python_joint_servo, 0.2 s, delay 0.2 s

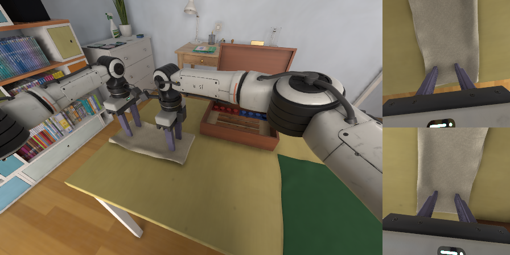R joints 95 -9 -103 49 -78 83 -13, 534 62 14, 1 0 -100, 94 -34 1, 52. L joints 84 27 -78 54 80 -94 -84, 611 247 14, 0 0 -100, -94 35 -1, 51. Torso joints 215. Base. Head 0 42. Camera 152 0 431, 75 0 -67, 0 -100 0
right.servo_j([1.664, -0.149, -1.794, 0.863, -1.353, 1.453, -0.235])
right.gripper.move(0.052)
left.servo_j([1.463, 0.467, -1.358, 0.945, 1.399, -1.642, -1.462])
left.gripper.move(0.051)
torso.move(0.215)
base.move(0.000, 0.000, 0.000)
head.move(-0.001, 0.731)

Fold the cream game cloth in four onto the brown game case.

right.servo_j([1.720, -0.145, -1.766, 0.868, -1.332, 1.503, -0.232])
left.servo_j([1.498, 0.475, -1.338, 0.960, 1.402, -1.683, -1.413])
left.gripper.move(0.026)
